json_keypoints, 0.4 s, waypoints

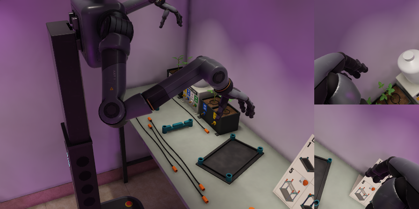R 403 -481 411, 0 0 -100, 100 0 0, 96, tips 17 -13 122, 29 106 123, 6 107 125, -18 107 121. L 541 377 488, -1 0 -100, -100 5 1, 96, tips 17 13 122, 29 -106 123, 6 -107 125, -18 -107 121. Base. Camera -228 -1327 1060, 32 80 -51, 93 -38 -1
{"right": {"points": [403.6, -481.3, 530.9, 345.4, -481.4, 411.0, 461.4, -481.4, 410.8], "thumb": [16.8, -12.7, 121.9], "index": [29.1, 106.0, 123.5], "middle": [5.6, 107.0, 124.6], "ring": [-18.0, 106.8, 121.1]}, "left": {"points": [542.1, 376.6, 607.6, 483.3, 380.0, 488.0, 599.2, 374.0, 487.2], "thumb": [16.9, 12.7, 121.9], "index": [29.1, -106.0, 123.5], "middle": [5.6, -107.0, 124.6], "ring": [-18.0, -107.0, 121.0]}, "base": [0.0, 0.0, 0.000]}

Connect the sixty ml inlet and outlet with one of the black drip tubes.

{"right": {"points": [401.9, -482.7, 530.7, 343.9, -482.7, 410.7, 459.9, -482.7, 410.7]}, "left": {"points": [541.5, 374.6, 607.4, 483.0, 379.5, 487.7, 598.9, 373.4, 487.1], "thumb": [16.8, 12.6, 122.0], "index": [29.1, -105.9, 123.5], "middle": [5.6, -106.9, 124.6]}, "base": [5.7, 0.2, 0.067]}
